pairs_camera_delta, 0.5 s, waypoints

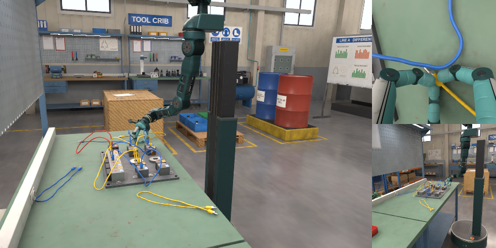R -316 118 1818, -31 92 -25, 43 37 82, 8, tips 0 -7 131, 13 8 136, -13 7 137. Base. Camera 1414, 2 -97 -24

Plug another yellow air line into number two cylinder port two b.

position x=+0 y=-12 z=-3 grip=-8 thumb thumb_x=+0 thumb_y=+0 thumb_z=+0 index index_x=-11 index_y=-6 index_z=-8 middle middle_x=+11 middle_y=-7 middle_z=-9 | base forward=+0 left=+0 turn_left=+0.0
